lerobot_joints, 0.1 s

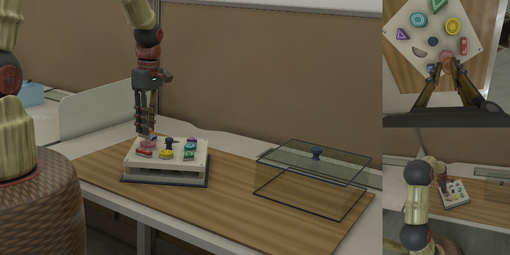R joints -26 14 35 92 0 39 -82, 521 237 140, -1 0 -100, -95 -30 1, 26. Torso joints 201. Base. Camera -144 -891 564, 57 76 -31, 81 -58 4
{"j1.pos": -25.6, "j2.pos": 13.9, "j3.pos": 34.8, "j4.pos": 92.4, "j5.pos": 0.4, "j6.pos": 39.0, "j7.pos": -82.1, "grip.pos": 19, "t1.pos": 200.8, "forward.pos": 0.0, "left.pos": 0.0, "turn_left.pos": 0.0}

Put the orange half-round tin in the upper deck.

{"j1.pos": -25.0, "j2.pos": 15.3, "j3.pos": 34.3, "j4.pos": 90.6, "j5.pos": 0.2, "j6.pos": 39.5, "j7.pos": -92.0, "grip.pos": 15, "t1.pos": 200.8, "forward.pos": 0.1, "left.pos": -0.1, "turn_left.pos": 0.0}
